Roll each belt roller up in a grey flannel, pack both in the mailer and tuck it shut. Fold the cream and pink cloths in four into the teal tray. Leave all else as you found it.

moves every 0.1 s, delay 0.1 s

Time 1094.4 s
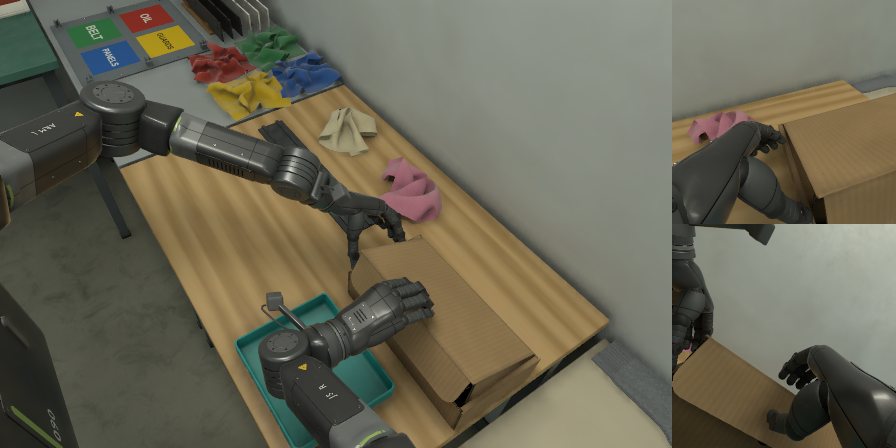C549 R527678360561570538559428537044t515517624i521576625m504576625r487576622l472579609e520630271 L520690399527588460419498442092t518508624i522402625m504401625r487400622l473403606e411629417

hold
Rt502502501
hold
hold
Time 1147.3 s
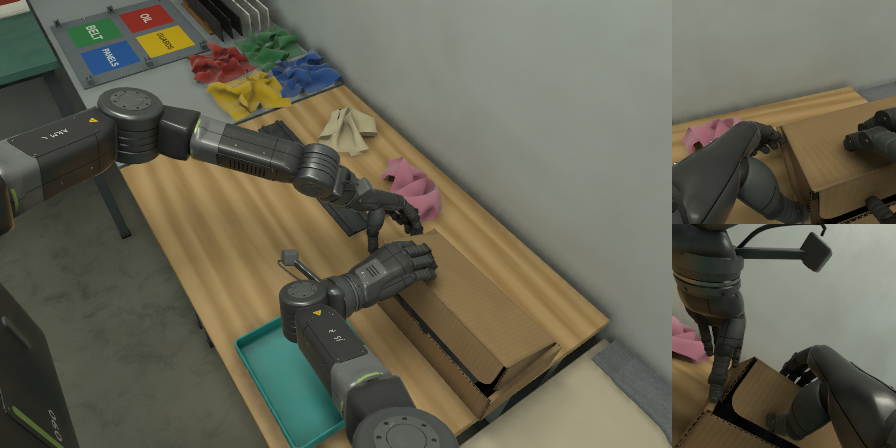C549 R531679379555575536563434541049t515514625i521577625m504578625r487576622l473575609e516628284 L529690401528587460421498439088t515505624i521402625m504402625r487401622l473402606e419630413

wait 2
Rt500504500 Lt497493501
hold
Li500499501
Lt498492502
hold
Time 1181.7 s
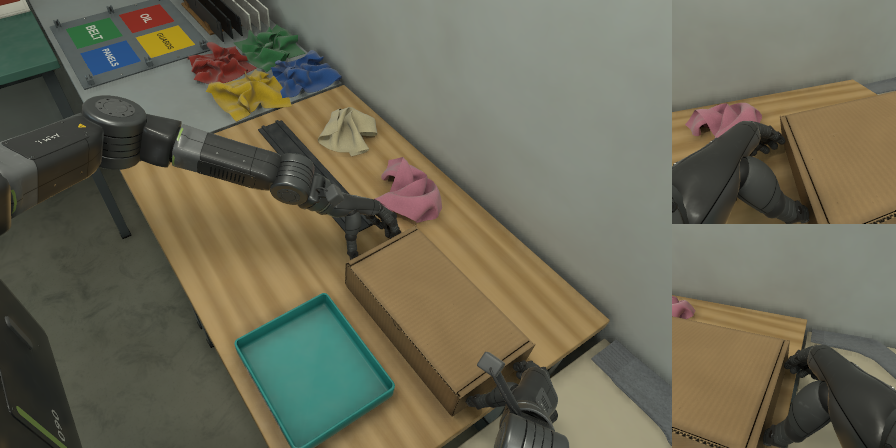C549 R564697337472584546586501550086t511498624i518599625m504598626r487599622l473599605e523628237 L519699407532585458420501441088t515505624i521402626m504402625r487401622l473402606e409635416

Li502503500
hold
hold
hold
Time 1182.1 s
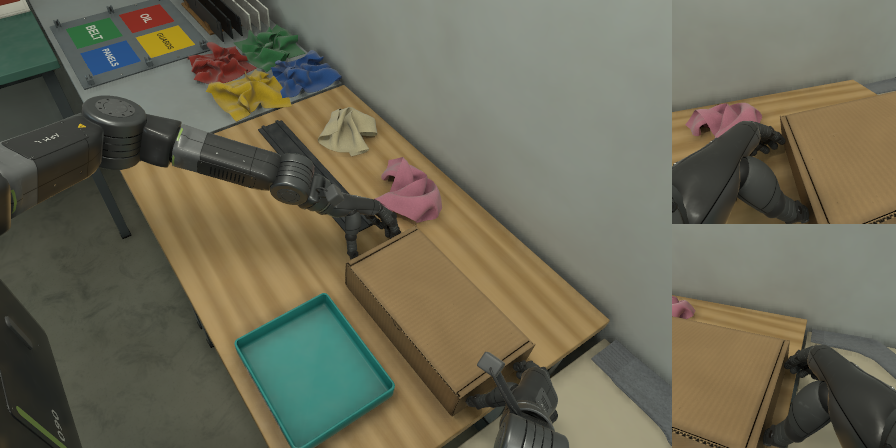C549 R564697337472584546586501550086t511498624i518598625m504598626r487599622l473599605e523628237 L520699407532585458420501441088t515505624i521402626m504402625r487401622l473402606e409635416

Li502503500
hold
hold
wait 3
Li502503501
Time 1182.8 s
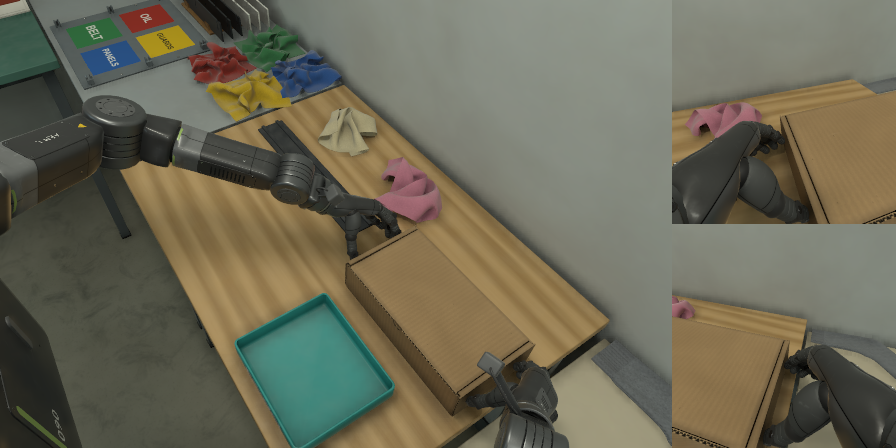C549 R564697337472584546586501550086t511498624i518598625m504598626r487599622l473599605e523628237 L519699407532585457419500441088t515505624i521402625m504402625r487401622l473402606e409635416

hold
hold
hold
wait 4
Li502502501
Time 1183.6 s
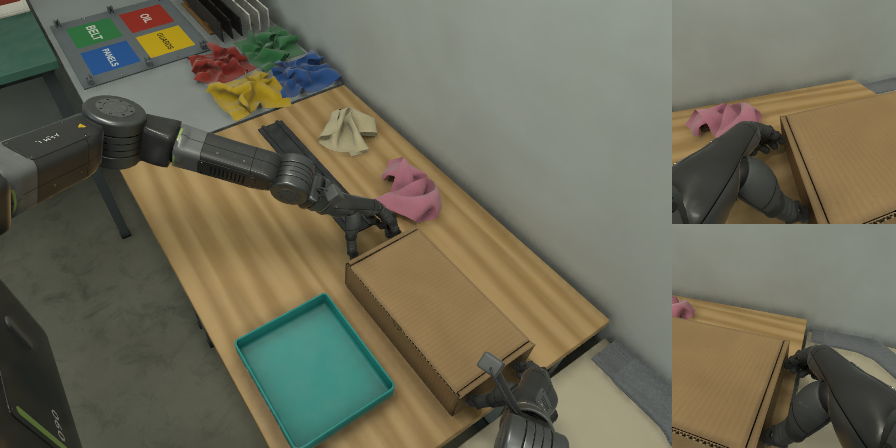C549 R564697337472584546586501550086t511498624i518598625m504598626r487599622l473599605e523628237 L519699407532585458420501441088t515505624i521402625m504402625r487401622l473402606e409635416

hold
hold
hold
hold
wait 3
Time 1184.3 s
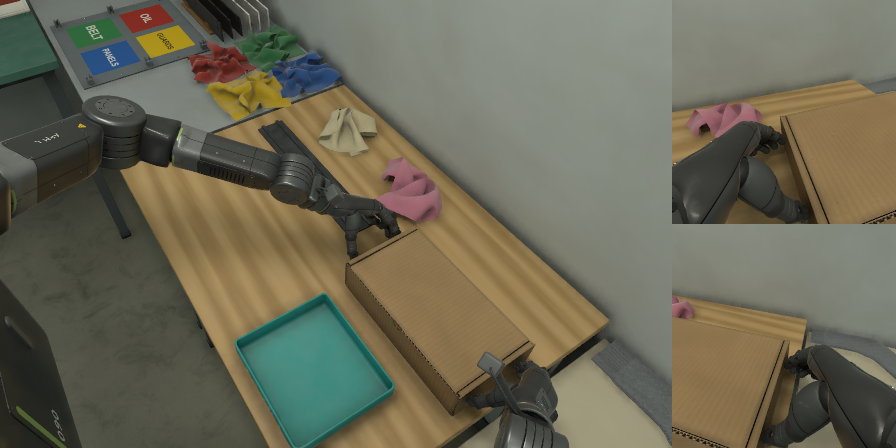C549 R564697337472584546586501550086t511498624i518598625m504598626r487599622l473599605e523628237 L519699407532585458420501441088t515505624i521402626m504402625r487401622l473402606e409635416

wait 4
Lt505498500
hold
hold
hold
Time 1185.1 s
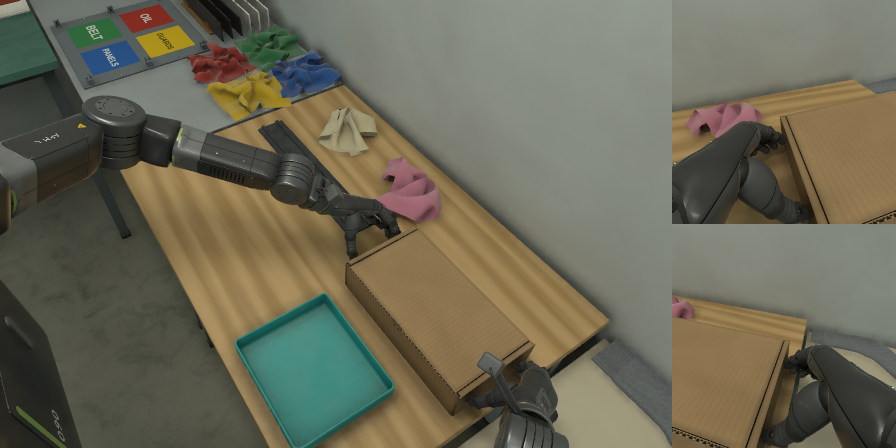C549 R564697337472584546586501550086t511498624i518598625m504598626r487599622l473599605e523628237 L519699407532585458420501441088t515505624i521402626m504402625r487401622l473402606e409635416

Li502501500
hold
hold
hold
Lt506498501
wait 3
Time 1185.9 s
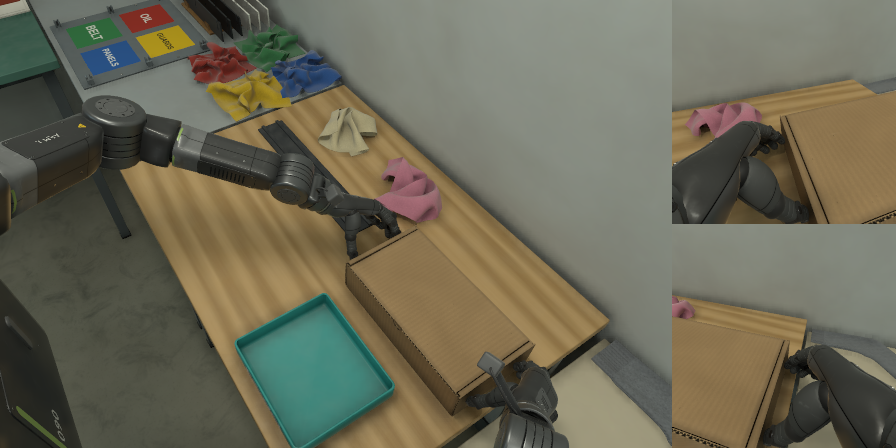C549 R564697337472584546586501550086t511498624i518598625m504598626r487599622l473599605e523628237 L519699407532585457419501441088t515504624i521402625m504402625r487401622l473402606e409635416

hold
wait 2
R497496501 L500497497
R498493498 L498494500
R500489496 L497490503
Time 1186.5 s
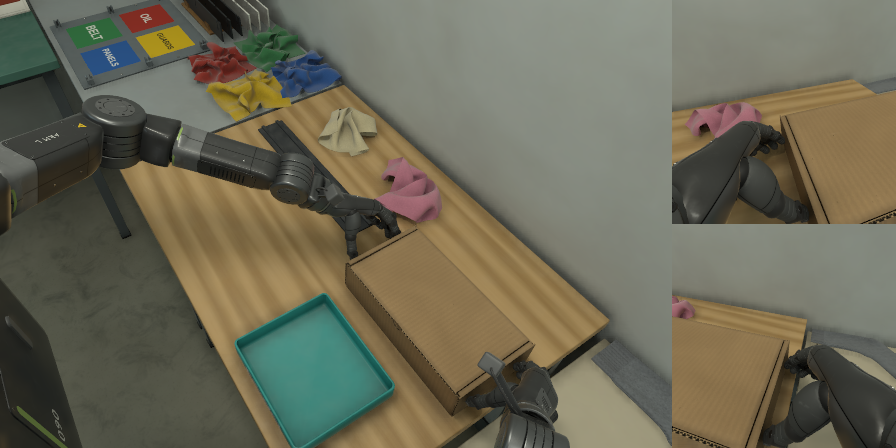C549 R564696337472584546586502551086t512497624i519598625m504598626r487599622l473599605e523628236 L519699407532585457419500441087t516504625i522402625m504402625r487401622l473402606e408635416

R501486495t503501501i502497501m500499500r500497500l500497501 L495487505t501497500i500503500m500503500r500502500l500502501
R498481497499500499500t502508501i500494501m500497500 L495484506502501500500t498495501i498502500m500502500r500503500
R497477502497499497500t501518501i500490501m500494500r500494500l500495502 L496481507504502501500t496487501i498506501m500504500r500506500l500504502
R495472507495497494500t501528500i499485501m500492500r500495500 L497476508506503503500t498477500i499512501m500507500r500505500
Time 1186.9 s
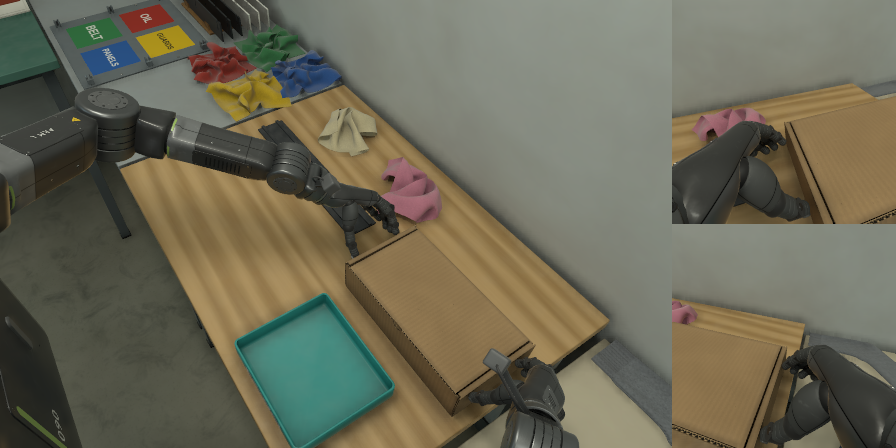C549 R564690336473586544586501551074t515504626i521592626m504595626r487595622l473595606e523624234 L518692409531586459418502442078t517498626i521406626m504404625r487404622l473404607e406632418

R493467511493496492500t501526498i500486500m500492500r500495500l500496502 L498471507509504504500t498500499i500503500m500505500r500503500l500504501
R490464514492495491500t501521496i500487499m500491499r500495500l500496502 L498468506511505504500t499505499i500500499m500505500r500504500l500504502
R489463516492494490500t501514495i500490498m500489499e505476513 L498467506512506504500t499506499i500499499m500505500r500504500l500504501e503475504
R489466516492494491500t500502498i500496498m500493499r500497500 L498468506511506504500t500500499m500505500r500504500l500505501e505476503
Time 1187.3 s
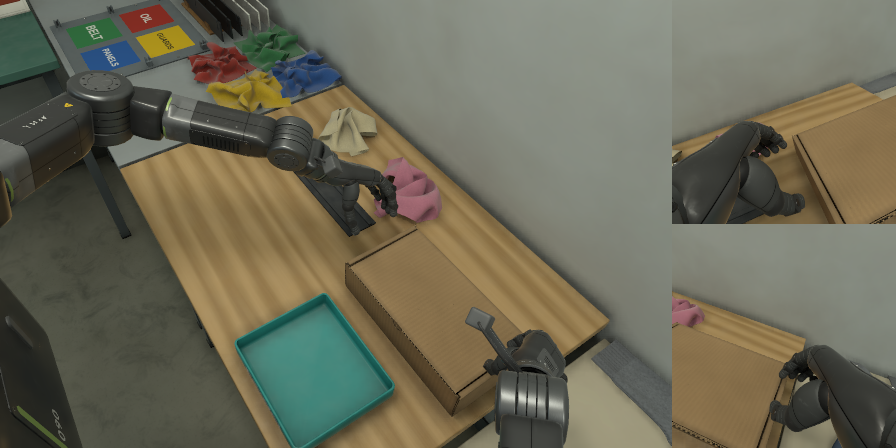C549 R561676341482593533582496557032t516533622i521575626m504584625r487589622l473591609e525616237 L517681413524592470414505448068t515494625i521411626m504411625r487410622l473409609e407623420

R489469517493495491500t499490501i500501499m500495500r500493500l500494501 L499469506510506504500i500504500m500505500r500504500l500506501
R488473518494495492500t499478503i500509501m500501501r500495500l499498500 L499473506509506503500t500497500i500504500m500505500r500504500
R486475521495494493500t499484503i500504501m500498501r500492500l500492500 L499473505509506502500t500495500i500504500m500505500r500505500l499504500
R484476524495494493500t500489501i500504500m500501500r500497500l500497500 L499473506509507502500i500504500m500504500r500505500
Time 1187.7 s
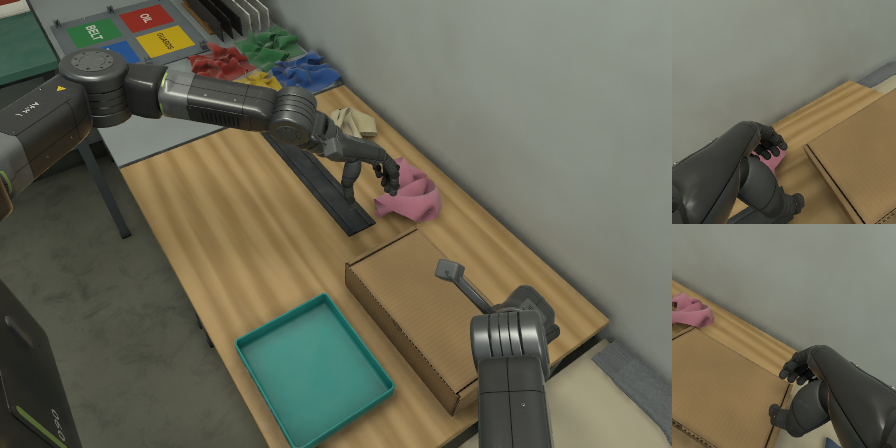C549 R557664348490597523576492564048t515517624i521580626m504580625r487583622l472585609e526609244 L517669416517597482410508457059t515490624i521415626m504417625r487415622l473416609e408616421

R482477527495494493500t500498500i500499500m500498500r500496500l500497500 L499472506508507502500t500496500i500505500m500504500r500505500l500503500
R481477529496493493500l500498500 L500473506508508501500t500496500i500505500r500505500l500502500
R481478531496493493500t500503500i500497500m500497500r500497500l500499500e497484531 L500473506508508500500t500496500i500505500m500504500r500505500l500503500
R481480531497493493500t500503500i500498500m500499500l500497500 L500475505507507500500t500499500i500501500m500501500e502487499
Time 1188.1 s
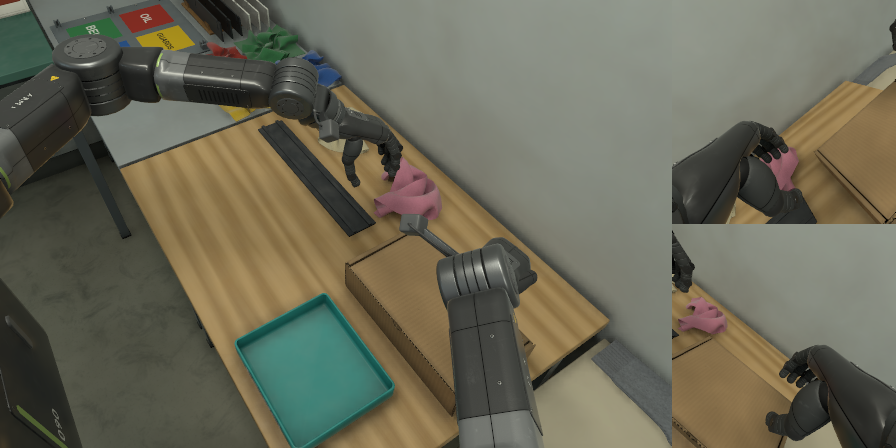C549 R550656360498599516569489572048t515515624i521578626m504578625r487579622l473581609e526603256 L517658419514599492406511468049t515485624i521421626m504422625r487421622l473419609e408611421

R481481529497494494500t500510499i500495499m500498499r500496500l500496500e495487530 L499476505507507500500t500493499i500504499m500503499r500504500l500504500
R483481527498495494500t500503500i500497500m500497500r500497500 L501475504507507500500t500499500i500503500m500502500l500502500
R485490522497495495500t500506499i500496500m500497500r500496500l500496500 L499485503505506501500t500496500i500505500m500505500r500504500l500504500
R489487518498496496500t500499500i500499500m500499500l500499500 L501484502504504500500t500499500i500500501m500500501
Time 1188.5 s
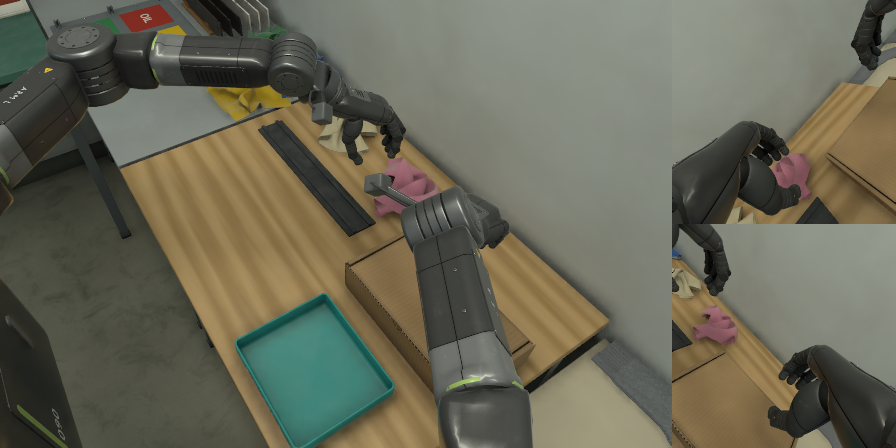C549 R543649372506599512562487578038t515521624i521574625m504575625r487575622l472577609e523598268 L517649422513599499403513479042t515482624i521425625m504425625r488425622l473423609e408607421

R491491512499497498500t500501500l500498500 L499489501503503500500t501490499i500504500m500502500
R495495506t500509499i500495500m500497500 Lt500499500i500502500m500502500
Rt500499500i500499500m500498500 Lt500496499i500504499
Rt500502500i500498500m500499500 L500498499t499503501i500501500
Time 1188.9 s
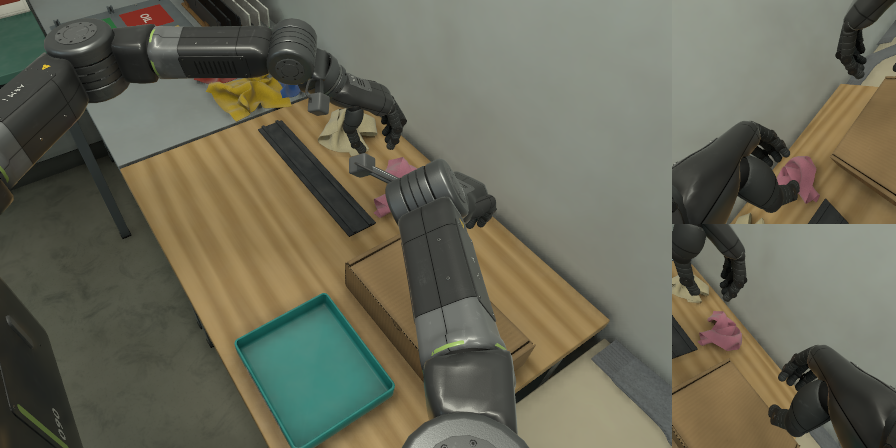C549 R541647376507599511559487579030t515527623i521571625m504573625r487573622l472575609e522597271 L517647423513599501403513482035t515477624i521428625m504427625r488427622l473425609e408606421

Rt500495501i500502500m500499500
Lt500502501i500499500
hold
hold
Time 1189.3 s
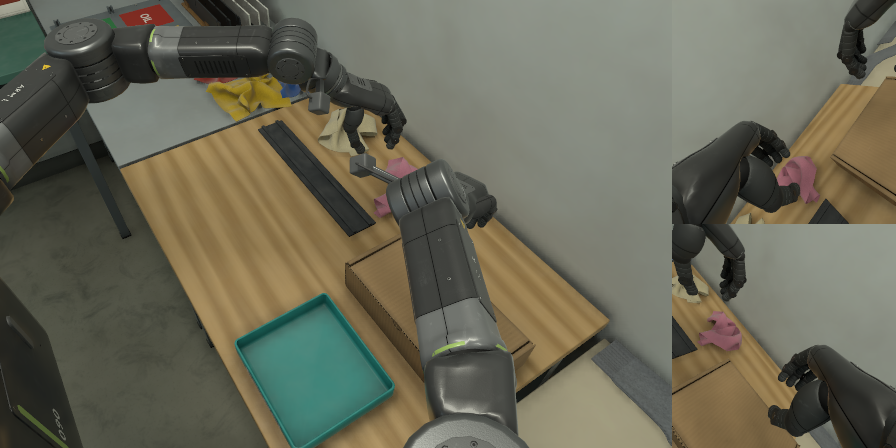C549 R541647376507599511559487579035t515522624i521572625m504572625r487573622l472575609e522597271 L517647423513599501403513482036t515479625i521428625m504428625r488427622l473425609e408606421

R500499497 L500499497
hold
hold
hold
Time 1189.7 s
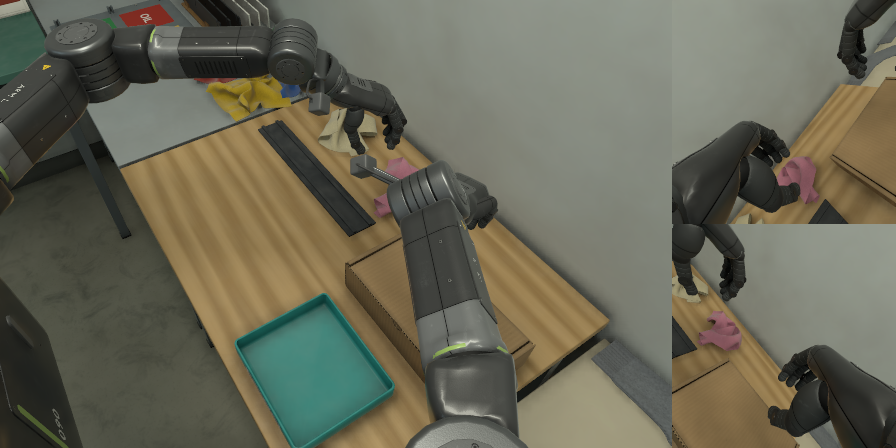C549 R541647375507599512559487579036t515522624i521572625m504572625r487573622l472575609e522597271 L517647422513599501403513482036t515479625i521428625m504428625r488427622l473425609e408606421

hold
hold
hold
hold
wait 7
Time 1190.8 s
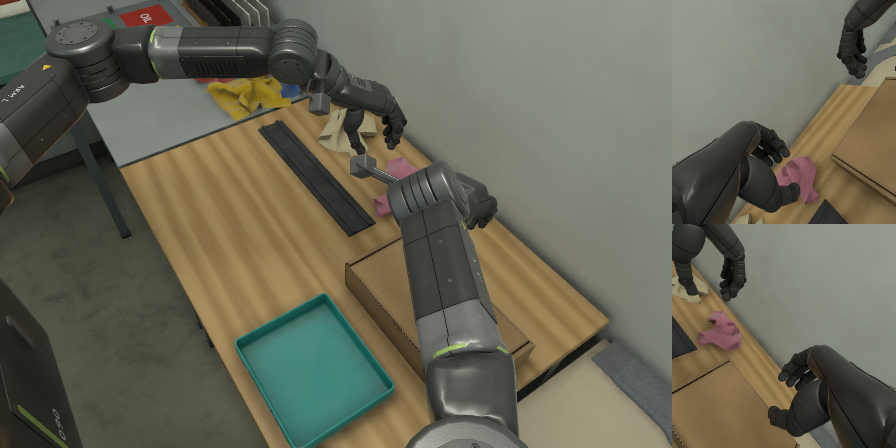C549 R541647376507599511559487579036t515522624i521572625m504572625r487573622l472575609e523597271 L517647422513599501403513482036t515479625i521428625m504428625r488427622l473425609e408606421

hold
hold
hold
hold
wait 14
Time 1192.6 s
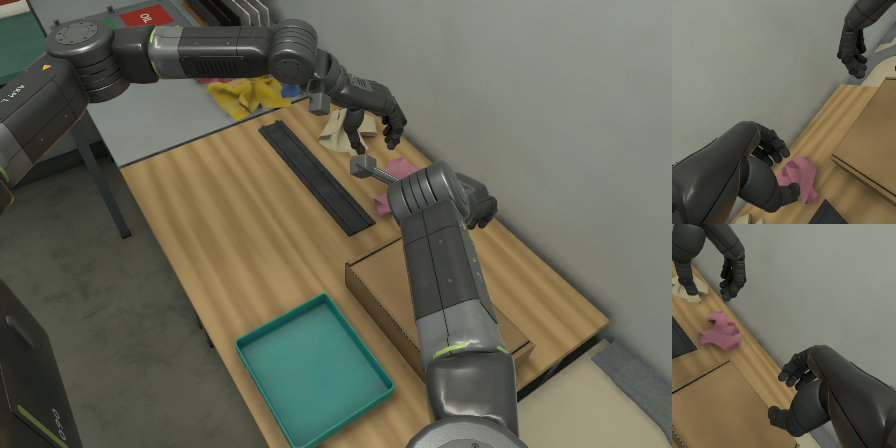C549 R541647375507599511559487579036t515522624i521572625m504572625r487573622l472575609e523597271 L517647422513599501403513482036t515479625i521428625m504428625r488427622l473425609e408606421

hold
hold
hold
hold
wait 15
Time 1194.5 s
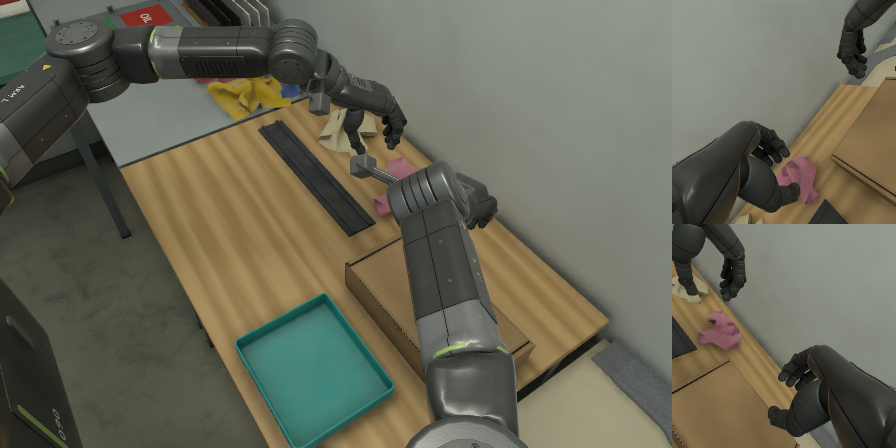C549 R541647376507599511559487579036t515522624i521572625m504572625r487573622l472575609e523597271 L517647422513599501403513482036t515479625i521428625m504428625r488427622l473425609e408606421

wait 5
B500501500
B501505500
B502513500
B503522500
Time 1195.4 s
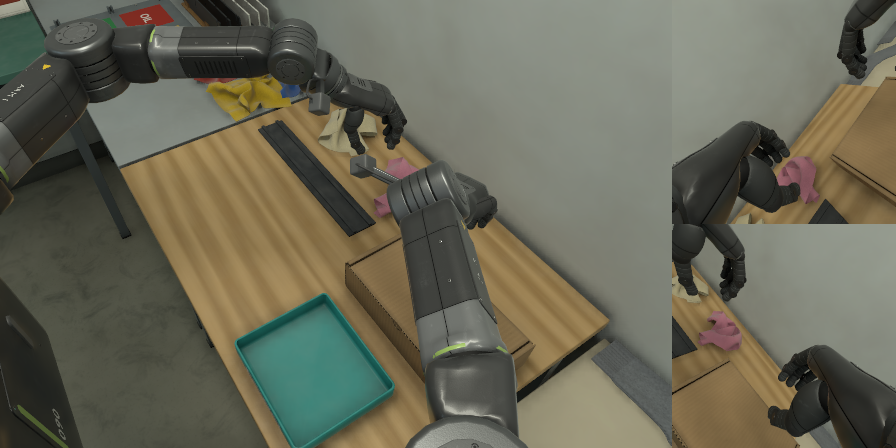C549 R541647376507599512559486579036t515522624i521572625m504572625r487573622l472575609e521597273 L517647423513599502403513482036t515479625i521428625m504428625r488427622l473425609e407606423

R497499503499500499500 B504530500
B506538499
B507544499
B508549500
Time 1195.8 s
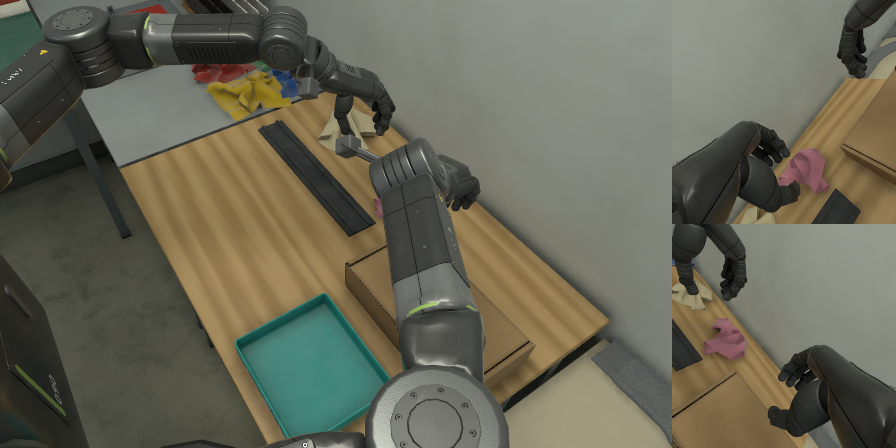C549 R535647389508599511559487579036t515522624i521572625m504572625r487573622l472575609e515597288 L511647436513599501403513482036t515479625i521428625m504428625r488427622l473425609e401606438

B508554500
B508557499
B509559499
B510562499
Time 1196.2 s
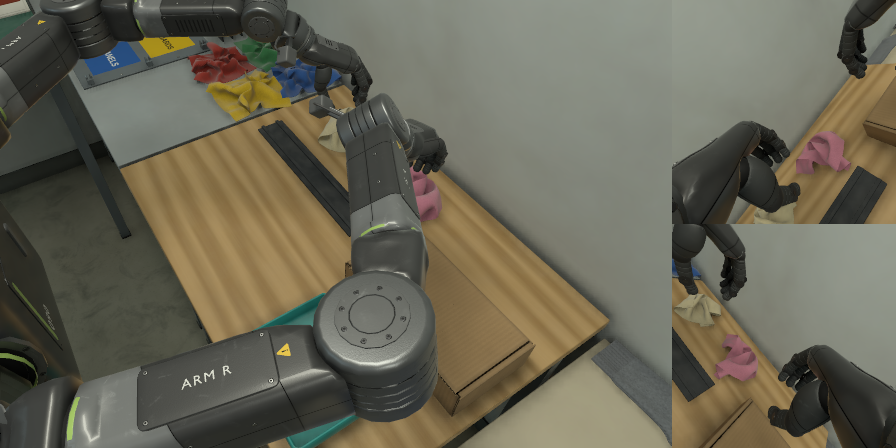C549 R525647411508599511560487579036t515522624i521572625m504572625r487573622l472575609e504597310 L501647458513599501402513482036t515479625i521428625m504428625r488427622l473425609e391606460

B509561500
B509560500
B509556499
L500498496501500500500 B508553499
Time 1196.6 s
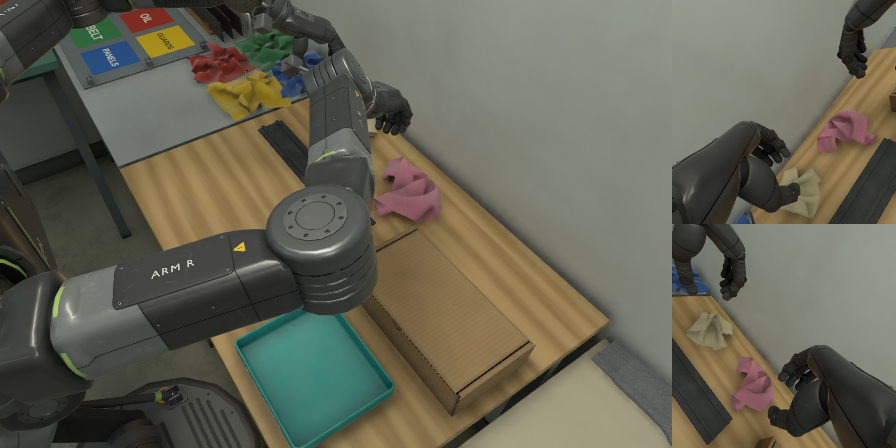C549 R514647436508599511560487579036t515522624i521572625m504572625r487573622l472575609e494597334 L490647483513599501402513482036t515479625i521428625m504428625r488427622l473425609e380606484

B507548500
B506543500
B505535499
B504529499
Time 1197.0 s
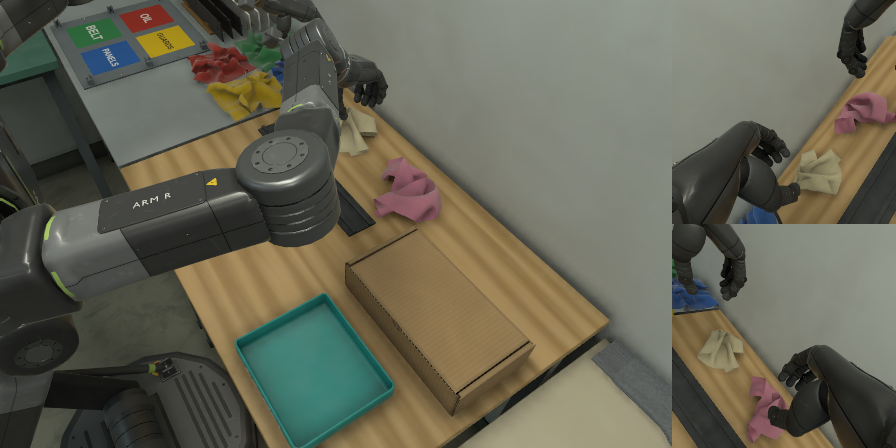C549 R506647454508599511560487579036t515522624i521572625m504572625r487573622l472575609e486597350 L482647501513599502402513482036t515479625i521428625m504428625r488427622l473425609e373606501

B503521500
B502512500
hold
hold
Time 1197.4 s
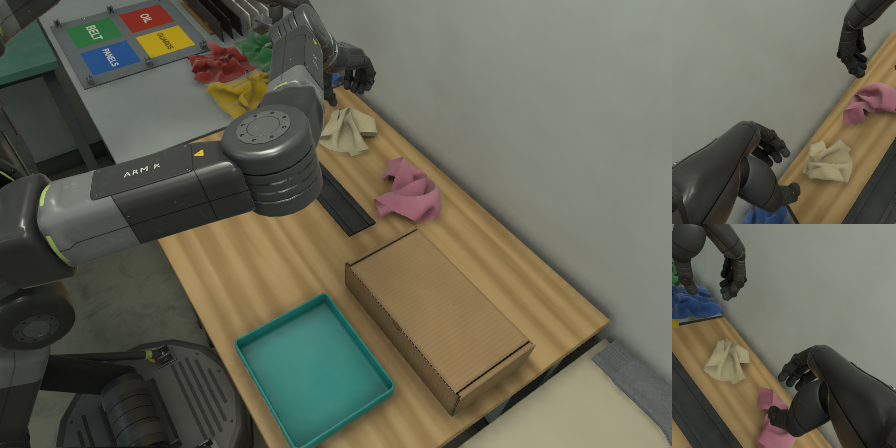C549 R502647461508599511560487579036t515522624i521572625m504572625r487573622l472575609e483597356 L479647508513599502402513482036t515479625i521428625m504428625r488427622l473425609e370606507

hold
hold
hold
hold
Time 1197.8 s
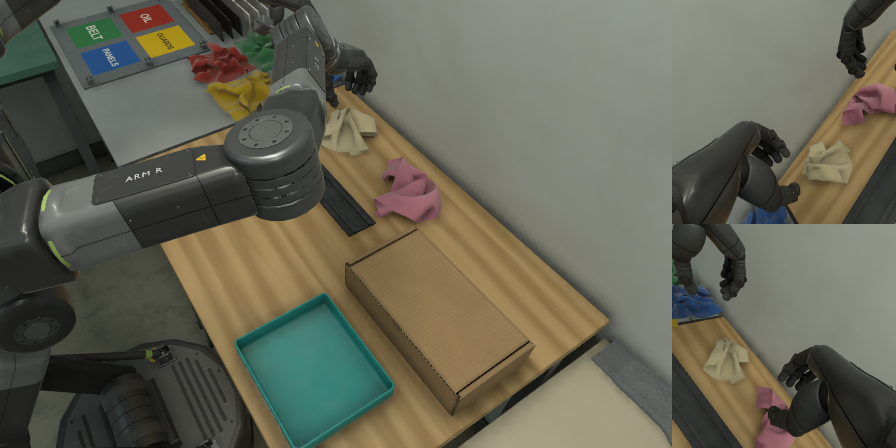C549 R503647460508599511560487579036t515522624i521572625m504572625r487573622l472575609e483597356 L479647507513599502402513483036t515479625i521428625m504428625r488427622l473425609e370606507

hold
hold
hold
hold
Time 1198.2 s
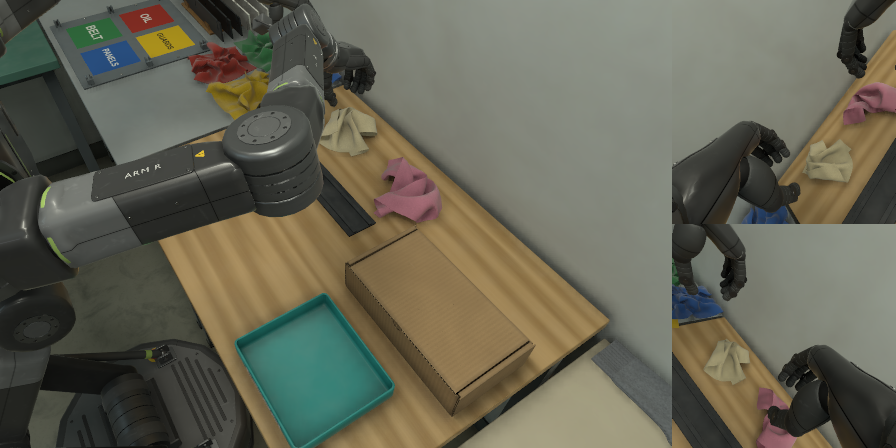C549 R503647461508599511560487579036t515522624i521572625m504572625r487573622l472575609e483597356 L479647508513599502402513483036t515479625i521428625m504428625r488427622l473425609e370606507

hold
R499500499e501508501 L499500499e502506501
R499505499e503523500 L499505499e503519500
R500514499e503538501 L500514499e503532500
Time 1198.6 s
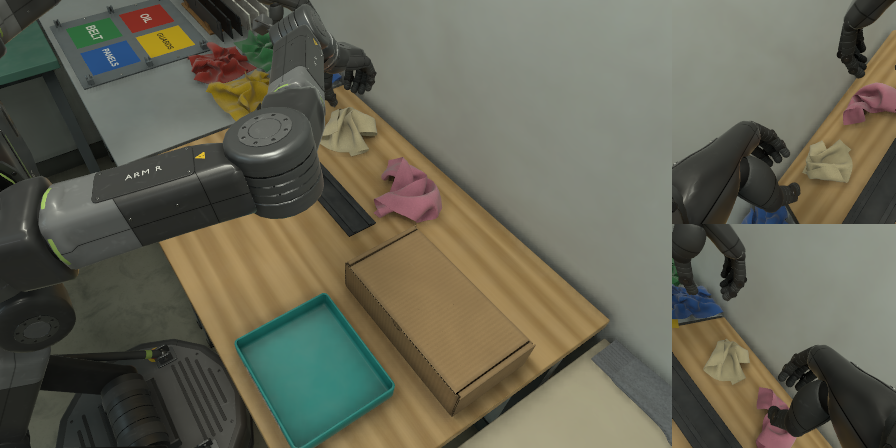C549 R503647461508599511560487579036t515522624i521572625m504572625r487573622l472575609e484601356 L479647508513599502402513483036t515479625i521428625m504428625r488427622l473425609e370609507

R500521499e503547502 L500521499e504541499
R500526499e502550502 L500526499e504544499
R500523499e501545502 L500523498e504539499
R499520499e501538503 L500520498e504533499
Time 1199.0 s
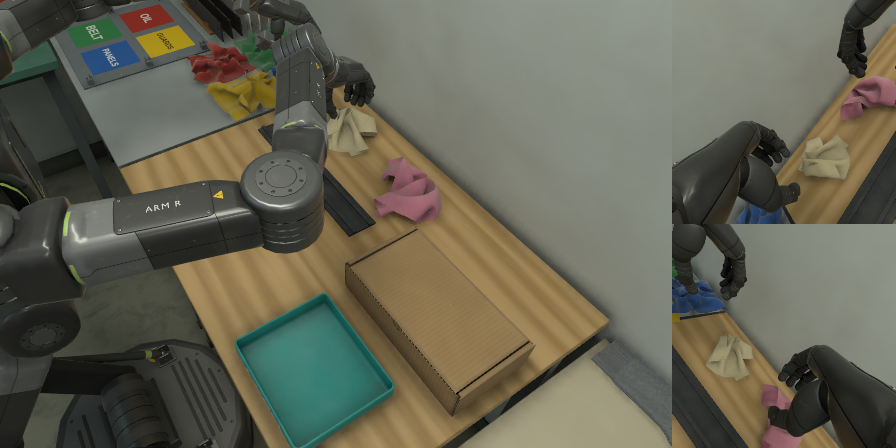C549 R503657461508599511560487579036t515522624i521572625m504572625r487573622l472575609e485620357 L479657508513599502402513483036t515479625i521428625m504428625r488427622l473425609e371626507

R499517499500500500500e501532503 L499517498e504529500
R499517499e501532503 L499517499e504529500
R500519498e501533503 L500519499e504530500
R500519499e501533503 L500518498e505530500
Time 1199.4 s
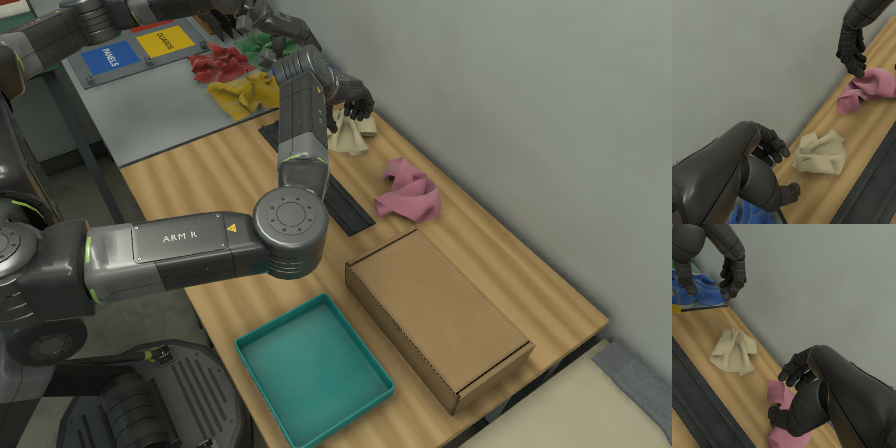C549 R503665461507599511560487579036t515522624i521572625m504572625r487573622l472575609e485634357 L479665508513599502402513482036t515479625i521428625m504428625r488427622l473425609e372638507

R500518499e502533504 L500518498500500501500e505530500
R499519499e501537505 L500519499e505533500
R499519498e501539505 L499519499500500500500e505534500
R499516498e501538506 L499515499e505533500
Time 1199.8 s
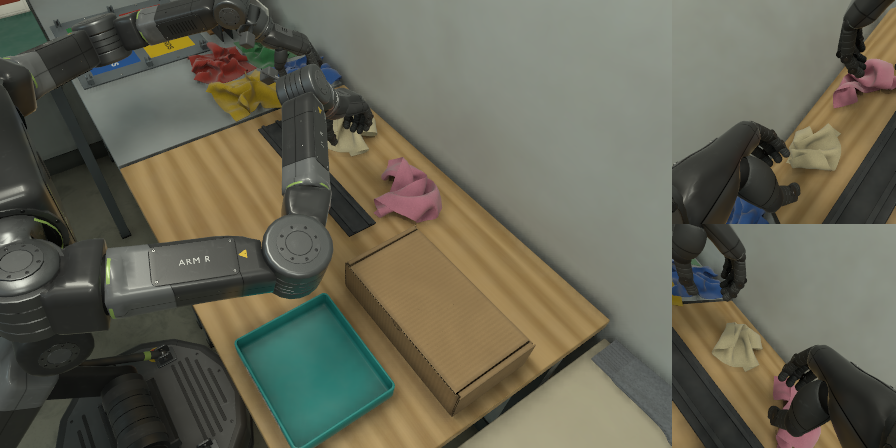C549 R503674461507599511560487579036t515522624i521572625m504572625r487573622l472575609e486650359 L479674508512599502402513482036t515479625i521428625m504428625r488427622l473425609e374652507

R499508499e500532507 L499508498e507529500
R499501499e498521507 L499501498e506518498
hold
hold
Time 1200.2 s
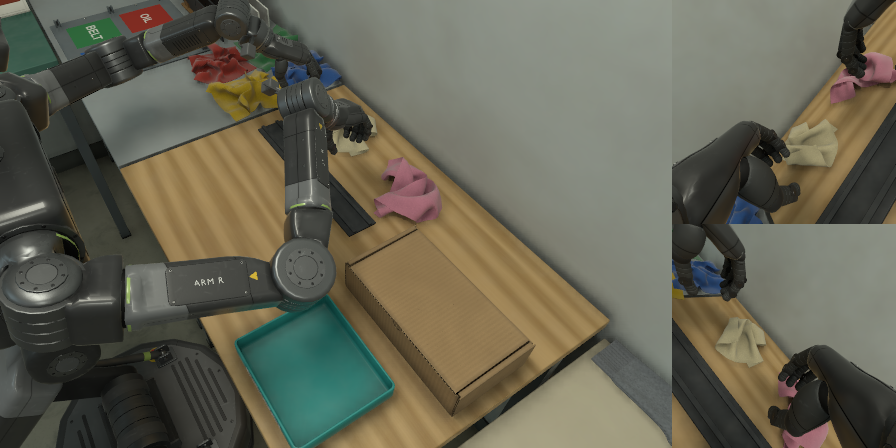C549 R503677461508599511560487579036t515522624i521572625m504572625r487573622l472575609e486659361 L479677508513599501402513482036t515479625i521428625m504428625r488427622l473425609e376660507

hold
hold
hold
hold
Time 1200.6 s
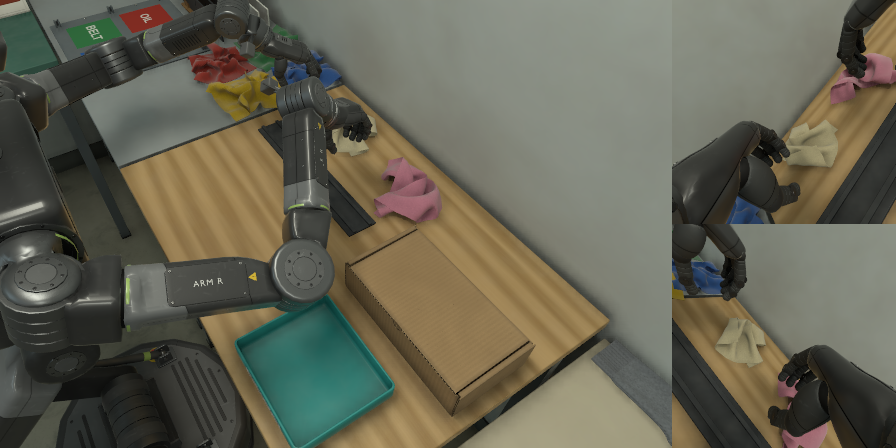C549 R503677461508599511560487579036t515522624i521572625m504572625r487573622l472575609e485659361 L479677508513599502402513482036t515479625i521428625m504428625r488427622l473425609e376660507

hold
hold
hold
hold
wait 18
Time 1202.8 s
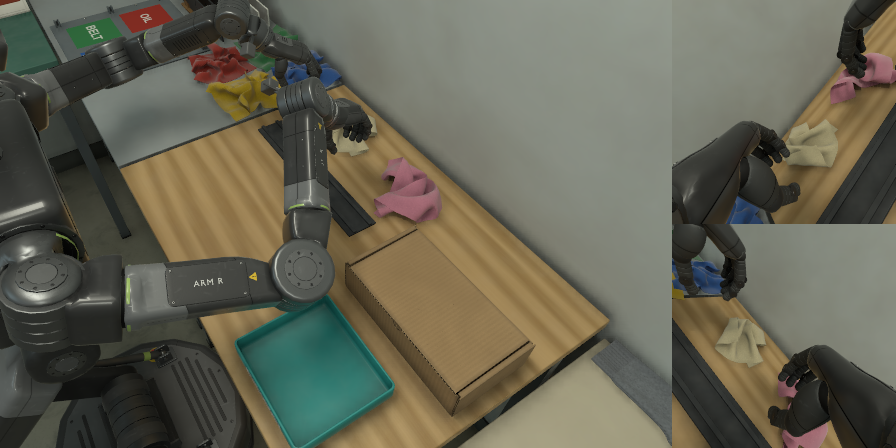C549 R503677461508599511560487579036t515522624i521572625m504572625r487573622l472575609e485659361 L479677508513599502402513483036t515479625i521428625m504428625r488427622l473425609e376660507

hold
hold
hold
hold
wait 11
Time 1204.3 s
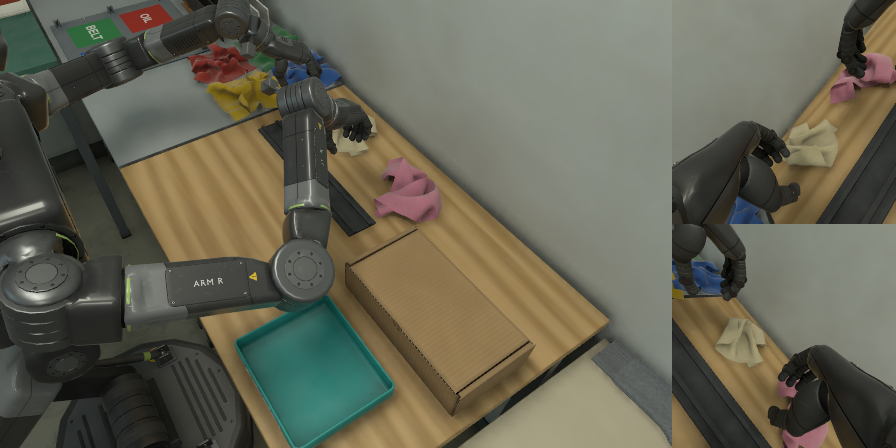C549 R503677461508599511560487579036t515522624i521572625m504572625r487573622l472575609e485659361 L479677508513599502402513483036t515479625i521428625m504428625r488427622l473425609e376660507

hold
hold
hold
hold
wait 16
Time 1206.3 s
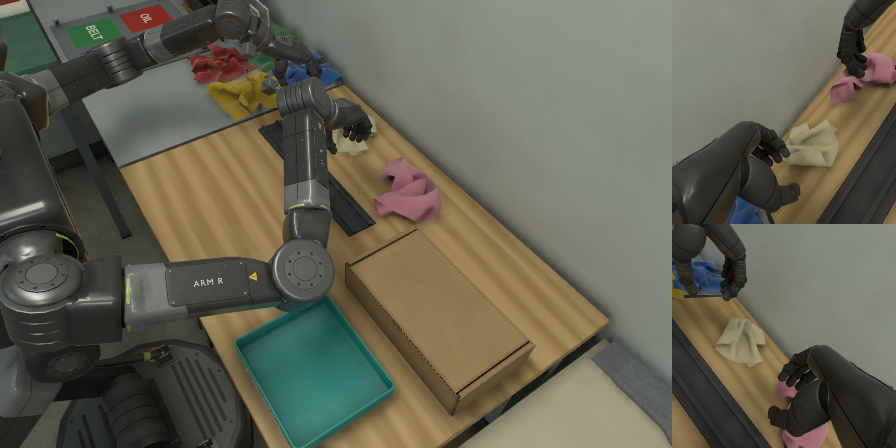C549 R503677461508599511560487579036t515522624i521572625m504572625r487573622l472575609e485659361 L479677508513599502402513483036t515479625i521428625m504428625r488427622l473425609e376660507

hold
hold
hold
hold
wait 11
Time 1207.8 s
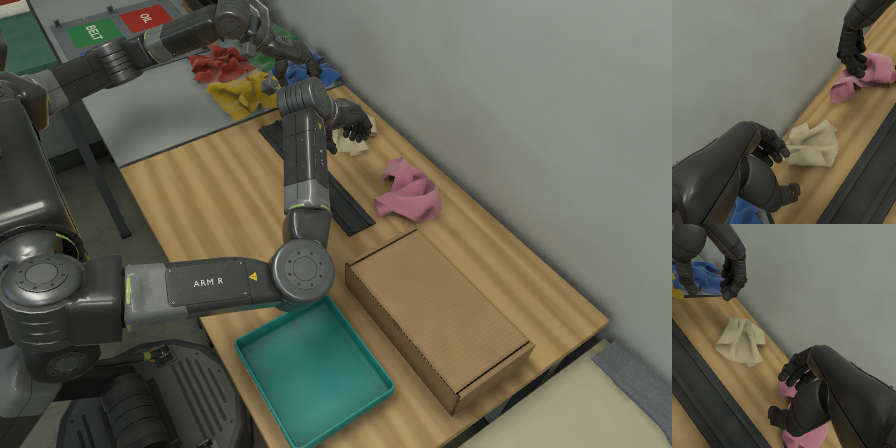C549 R503677461508599511560487579036t515522624i521572625m504572625r487573622l472575609e485659361 L479677508513599502402513483036t515479625i521428625m504428625r488427622l473425609e376660507

hold
hold
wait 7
R499502504502497499500t500498500i500501500m500501500r500501500l500501500 L495497500
R498505510504494498500i500502500m500502500r500502500l500502500 L490495502501501500500
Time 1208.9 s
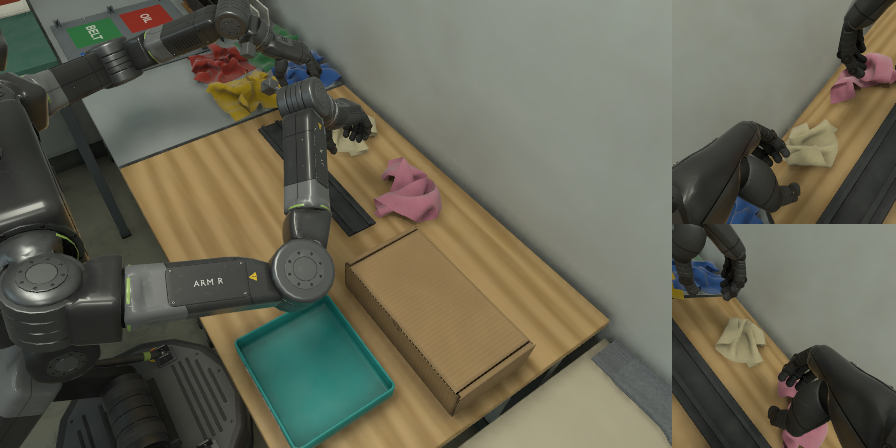C549 R503677461508599511560487579036t515522624i521572625m504572625r487573622l472575609e485659361 L479677508513599502402513483036t515479625i521428625m504428625r488427622l473425609e375660507

R496509516506492497500t500498500 L485494504501502499500
R495511520507490496500t500498500i500502500m500502500r500502500l500502500 L482493504500503499500
R495514523508488495500t500498500 L479493504500503500500
R495514525508488495500t500498500i500502500m500502500r500502500l500502500 L478492504500503500500
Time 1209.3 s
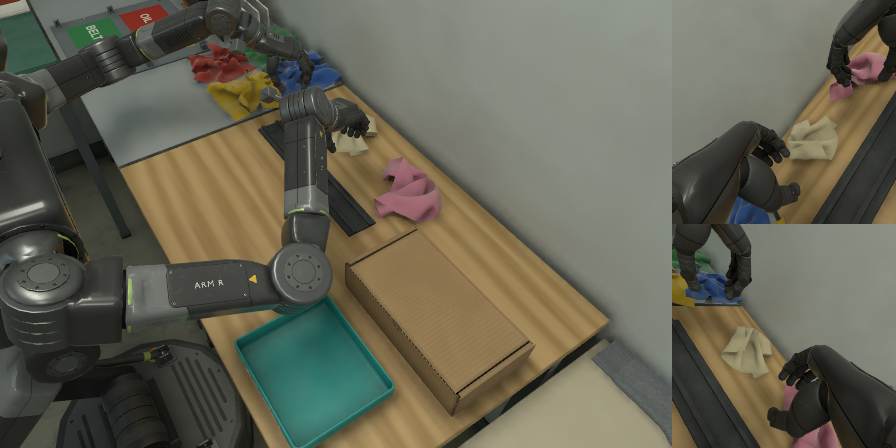C549 R501681469510597520548477585040t515519624i521575625m504575625r487575622l472577610e483664363 L472675510514599502402514486036t515479625i521428625m504428625r488427622l473425609e368659509

R495516525509488496500t500498500 L478493504500503500500
R494515525509488496500t500498500i500502500m500502500r500502500l500502500 L479494504500503500500
R495515523509488496500 L482495502500503500500
R495512520508489497500t500498500 L484495501
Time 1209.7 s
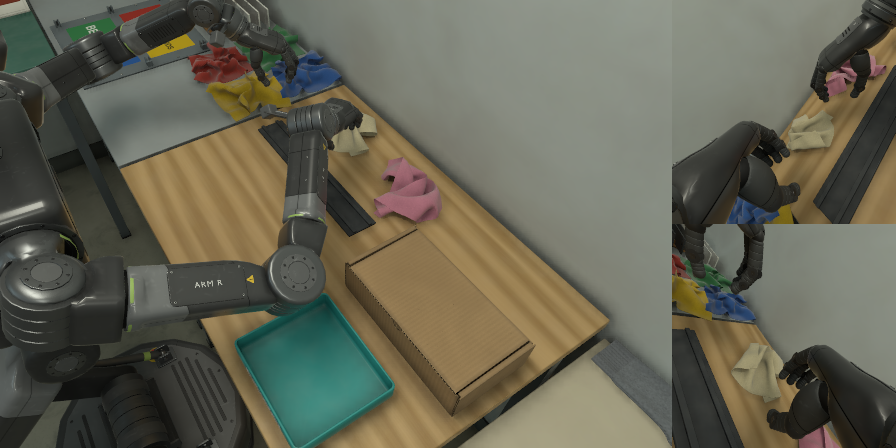C549 R499688480511594533531465588044t515517624i521577625m504577625r487577622l472579610e480669366 L463673512514599502402514490036t515479625i521428625m504428625r488427622l473425609e360659511

R496512517507491498500m500501500 L487497499500502500500
R495511516507492499500i500501500r500501500l500501500 L488498498
R495512516507492499500 L489499498
R495512515507492499500t500499500m500501500r500501500 L490499498500501500500
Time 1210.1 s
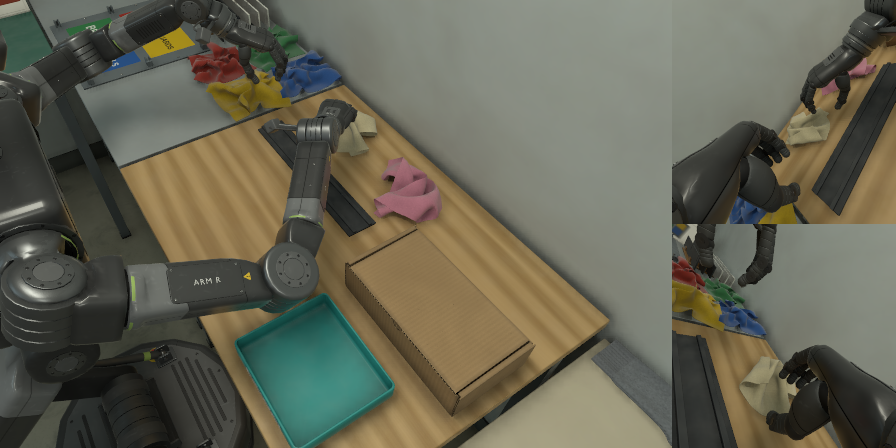C549 R497693489508589544518455588047t515516624i521578625m504578625r487578622l472580610e477672370 L458672512514599501401514492036t515479625i521428625m504428625r488427622l473425609e355659511

R495511515507493499500 L490498497500502500500
R496510513507493499500i500501500r500501500l500501500 L491498497
R496509512506494499500 L492499497
R497508510505495499500t500499500m500501500r500501500 L493499498500501501500
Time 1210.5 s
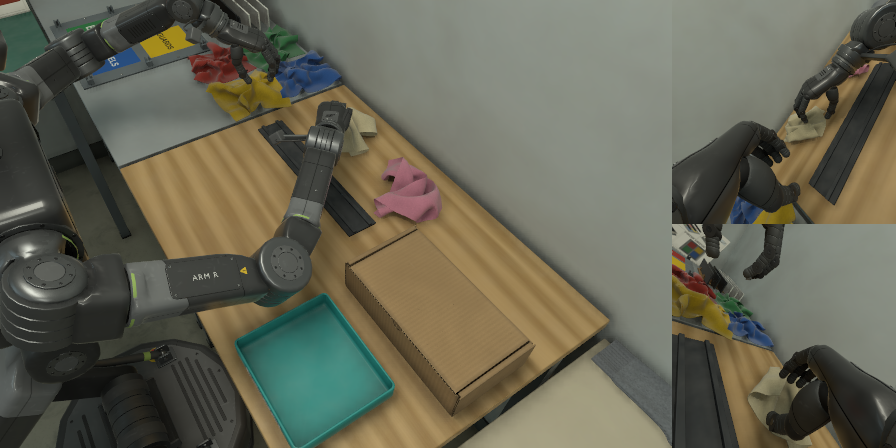C549 R495698496504585553508447584048t515515624i521578625m504578625r487579622l472581610e474674375 L454672511514599501401514494036t515479625i521428625m504428625r488427622l473425609e351658512

R497505508504496500500 L494499498
R497504505503497500500 L496498498
hold
R499500500
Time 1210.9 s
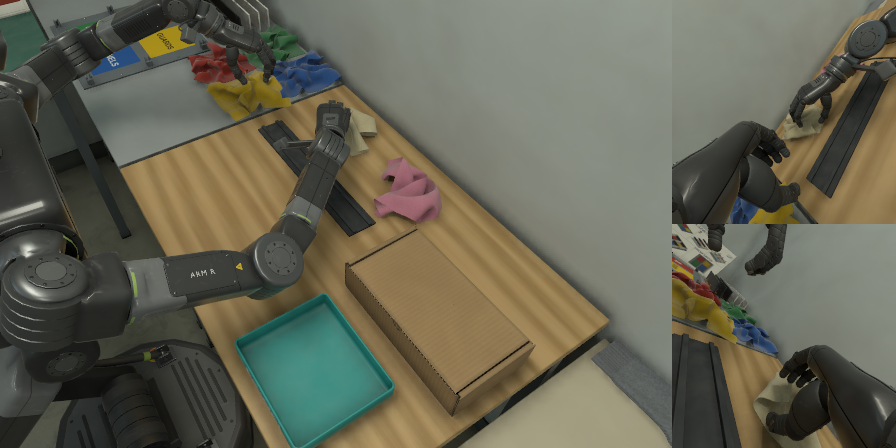C549 R494701500502582557503443582050t515515624i521579625m504579625r487580622l472581610e471676378 L452672511514599501401514495036t515479625i521428625m504428625r488427622l473425609e350658512

hold
hold
hold
hold
hold
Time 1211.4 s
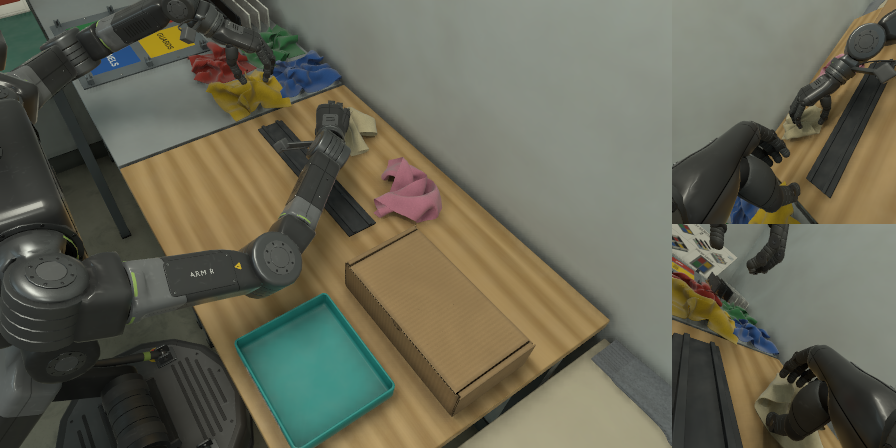C549 R494701500502582557503443582050t515514624i521579625m504579625r487580622l472581610e471676378 L452672511514599501401514495036t515479625i521428625m504428625r488427622l473425609e350658512

hold
hold
hold
hold
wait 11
